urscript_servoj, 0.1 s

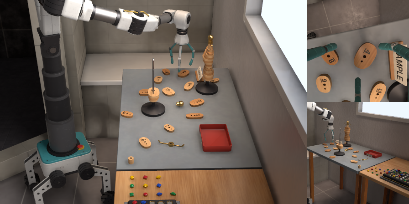R joints 68 12 -82 50 71 -78 102, 712 -118 54, 0 1 -100, 44 -90 -1, 107, tips 0 -60 199, 52 30 199, -51 30 200. Torso joints 481. Base. Camera -366 -2156 1285, 34 77 -54, 91 -41 0
servoj([1.1833, 0.2178, -1.4288, 0.8724, 1.2448, -1.3647, 1.7784])
rq_move(100)
set_thumb([0.000, -0.060, 0.199])
set_index([0.052, 0.030, 0.199])
set_middle([-0.051, 0.030, 0.200])
set_torso([0.481])
set_base([0.000, 0.000, 0.0000])

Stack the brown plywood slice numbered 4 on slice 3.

servoj([1.1779, 0.2137, -1.4302, 0.8639, 1.2442, -1.3581, 1.7663])
rq_move(99)
set_middle([-0.052, 0.030, 0.200])
